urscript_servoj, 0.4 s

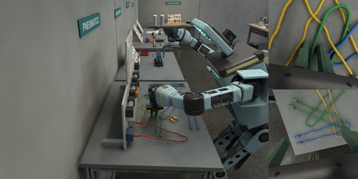R joints 140 78 -83 103 116 -110 -53, 405 -415 286, 2 25 -97, 100 -4 1, 110. L joints 112 28 -96 87 93 -68 -27, 553 77 18, 3 -26 -96, -100 -9 0, 18. Torso joints 409. Base. Camera 595 1331 761, 6 -91 -40, -100 -6 -2
servoj([2.4516, 1.3551, -1.4479, 1.7998, 2.0204, -1.9157, -0.9334]) # right
rq_move(0) # right
servoj([1.9583, 0.4820, -1.6829, 1.5222, 1.6307, -1.1786, -0.4680]) # left
rq_move(213) # left
set_torso([0.409])
set_base([0.000, 0.000, 0.0000])

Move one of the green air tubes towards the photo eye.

servoj([2.4511, 1.3546, -1.4485, 1.7989, 2.0201, -1.9157, -0.9340]) # right
servoj([1.9514, 0.4803, -1.6841, 1.5180, 1.6256, -1.1740, -0.4708]) # left
rq_move(254) # left
